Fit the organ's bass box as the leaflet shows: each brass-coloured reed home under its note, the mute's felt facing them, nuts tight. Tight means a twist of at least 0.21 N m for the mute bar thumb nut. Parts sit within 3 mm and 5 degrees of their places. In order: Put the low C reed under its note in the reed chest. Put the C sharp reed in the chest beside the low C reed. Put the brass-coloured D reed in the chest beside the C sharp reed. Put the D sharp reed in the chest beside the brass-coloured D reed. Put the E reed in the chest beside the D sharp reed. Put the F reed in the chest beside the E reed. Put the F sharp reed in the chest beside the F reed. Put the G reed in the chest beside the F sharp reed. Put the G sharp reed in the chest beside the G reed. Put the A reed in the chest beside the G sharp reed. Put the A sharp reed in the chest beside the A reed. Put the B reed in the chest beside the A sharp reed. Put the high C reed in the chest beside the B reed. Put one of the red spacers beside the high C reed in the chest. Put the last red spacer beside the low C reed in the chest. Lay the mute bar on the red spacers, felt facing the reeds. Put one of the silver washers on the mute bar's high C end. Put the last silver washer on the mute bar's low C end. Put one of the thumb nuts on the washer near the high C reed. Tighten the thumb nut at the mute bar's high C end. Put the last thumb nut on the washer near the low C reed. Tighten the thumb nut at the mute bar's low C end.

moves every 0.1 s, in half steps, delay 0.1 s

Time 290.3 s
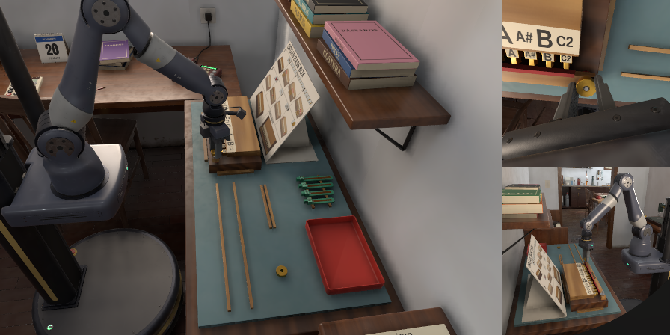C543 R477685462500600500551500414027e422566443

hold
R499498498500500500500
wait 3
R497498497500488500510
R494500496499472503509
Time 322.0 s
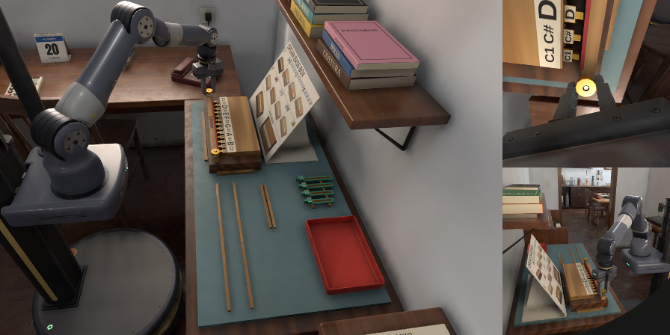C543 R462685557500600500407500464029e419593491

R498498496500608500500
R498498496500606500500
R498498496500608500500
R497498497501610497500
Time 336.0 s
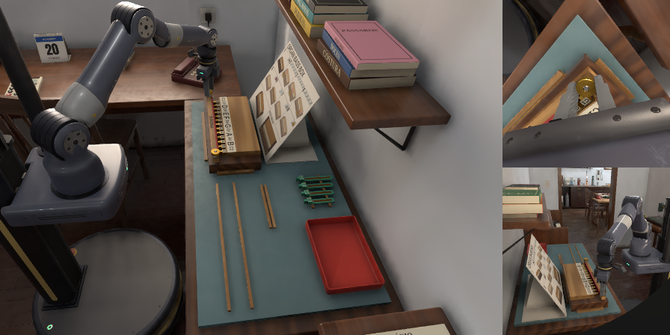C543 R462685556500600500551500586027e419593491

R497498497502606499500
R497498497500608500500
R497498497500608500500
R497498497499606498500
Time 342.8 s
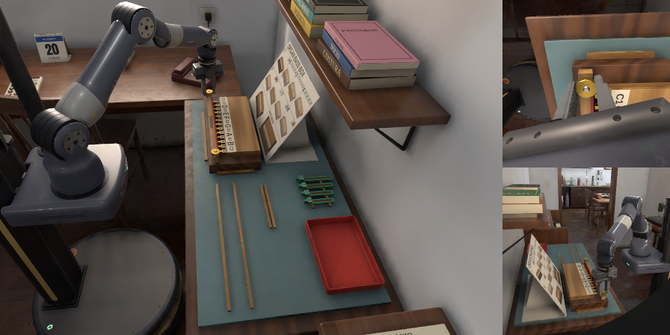C543 R462686557500600501598500522027e419593491

hold
hold
hold
hold
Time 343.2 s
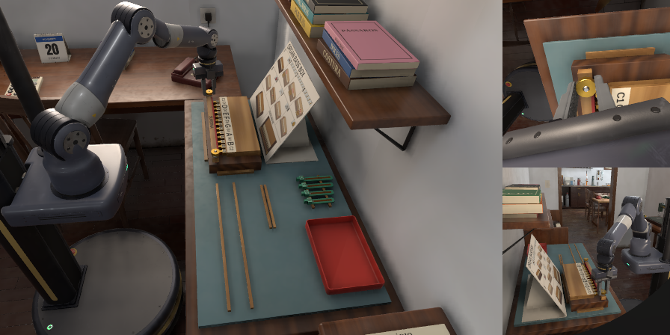C543 R462686556500600500593500537027e419593491

R497498499500508500492
R497498499500518500500
R499498498500520500500
R499498498500518500500
R499498498500516500500
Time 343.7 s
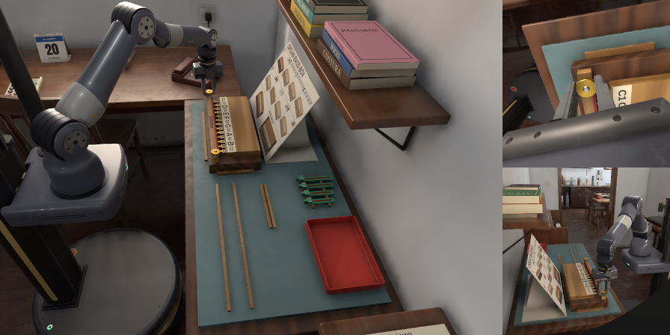C543 R462686556500600500596500527027e419593491

R499498498500514500500
R497498499500510500500
hold
hold
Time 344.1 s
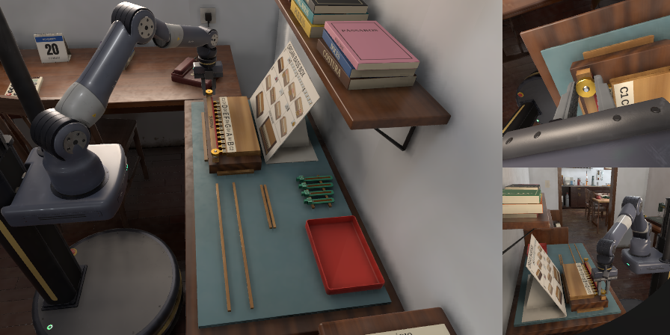C543 R462686556500600500598500520027e419594491

R499498498500502500510
R499498498500502500509
hold
hold
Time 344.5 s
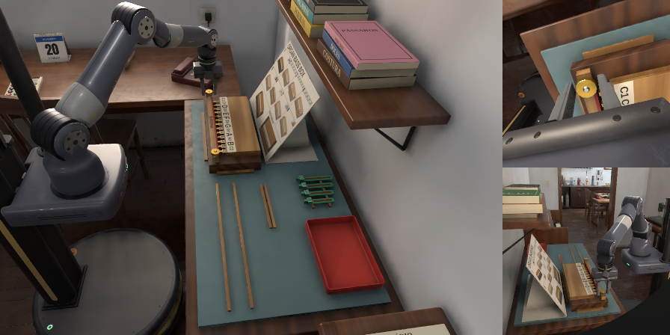C543 R462686557500600500598500519036e419594491

R499486498
R499466498
R492444497
R478426494
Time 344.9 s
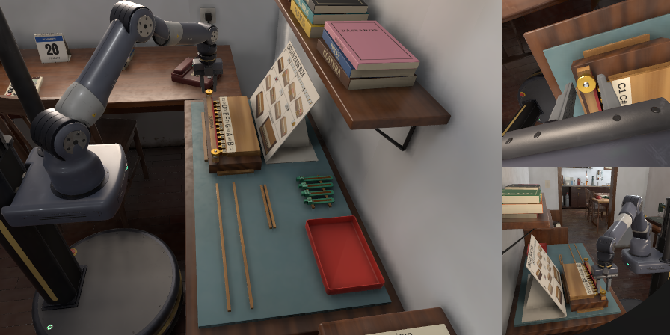C543 R461679556500600500598500519036e418591490

R459420492500500500514
R439426490
R430436489
R430440489
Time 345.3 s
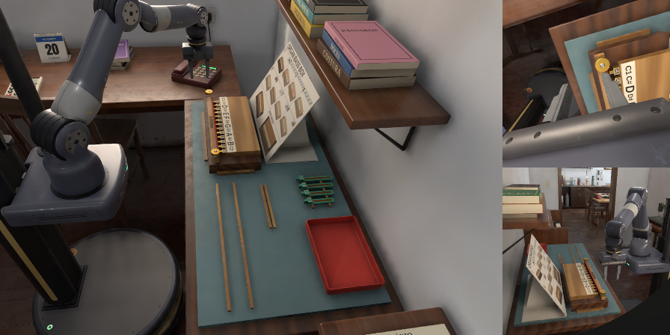C543 R450663555500600500598500519050e410580484

R441450489
R459466492500500500500
R473478494
R489490496
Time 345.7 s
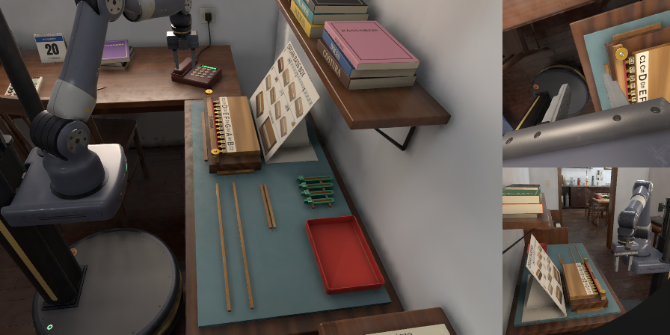C543 R440655553500600500598499519050e404574480

hold
hold
hold
hold
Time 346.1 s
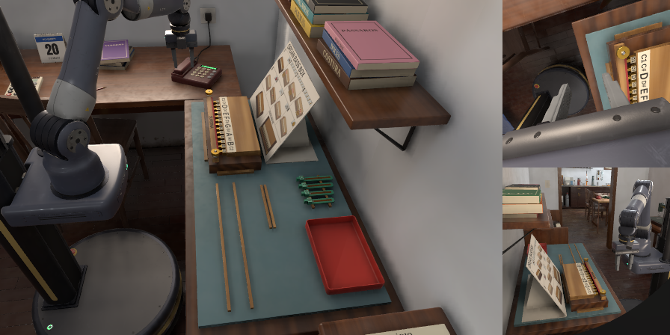C543 R440655553500600500598500519050e403574480

hold
hold
hold
hold
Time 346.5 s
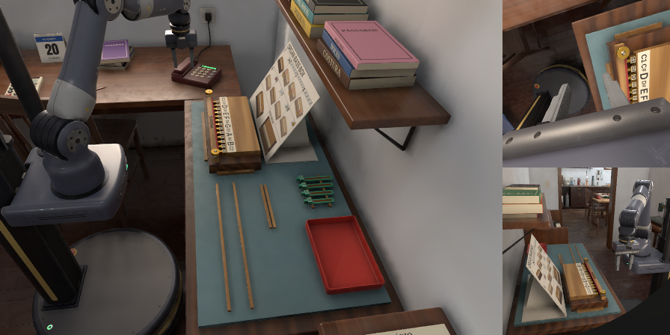C543 R440655553500600500598500519050e404574480

hold
hold
hold
hold
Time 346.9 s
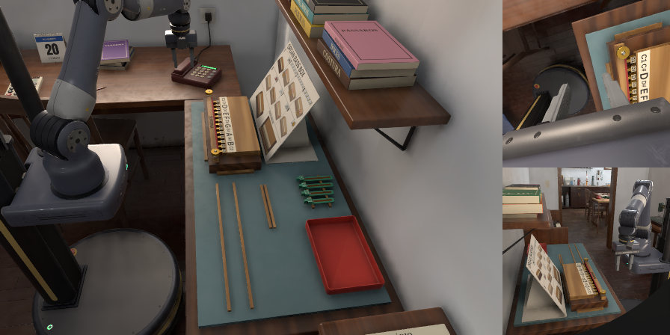C543 R440655553500600500598500519050e404574480

done
